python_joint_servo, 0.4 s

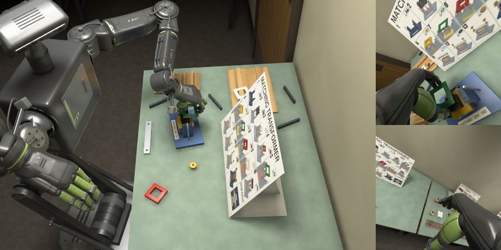R joints 36 115 14 108 117 -94 22, 287 -400 500, 0 0 -100, 100 0 0, 96, tips 15 -12 123, 21 106 124, 4 106 125, -13 107 122, -28 104 102. L joints 86 45 -102 128 50 -100 101, 401 207 108, -15 18 -97, -93 -37 8, 57, tips 14 -10 125, 24 -82 125, 6 -82 126, -10 -41 60, -22 -40 54. Torso joints 446. Base. Camera 673 -770 1234, -18 62 -77, 98 21 -6
right.servo_j([0.625, 2.000, 0.242, 1.877, 2.046, -1.633, 0.379])
right.gripper.move(0.096)
right.move_thumb(0.015, -0.012, 0.123)
right.move_index(0.021, 0.106, 0.124)
right.move_middle(0.004, 0.106, 0.125)
right.move_ring(-0.013, 0.107, 0.122)
right.move_little(-0.028, 0.104, 0.102)
left.servo_j([1.508, 0.791, -1.789, 2.227, 0.871, -1.737, 1.758])
left.gripper.move(0.057)
left.move_thumb(0.014, -0.010, 0.125)
left.move_index(0.024, -0.082, 0.125)
left.move_middle(0.006, -0.082, 0.126)
left.move_ring(-0.010, -0.041, 0.060)
left.move_little(-0.022, -0.040, 0.054)
torso.move(0.446)
base.move(0.000, 0.000, 0.000)

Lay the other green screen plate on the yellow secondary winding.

right.servo_j([0.624, 2.001, 0.242, 1.878, 2.047, -1.633, 0.380])
left.servo_j([1.483, 0.739, -1.782, 2.244, 0.891, -1.792, 1.826])
left.gripper.move(0.042)
left.move_thumb(0.014, -0.015, 0.125)
left.move_index(0.023, -0.080, 0.125)
left.move_middle(0.006, -0.080, 0.125)
left.move_little(-0.021, -0.040, 0.054)
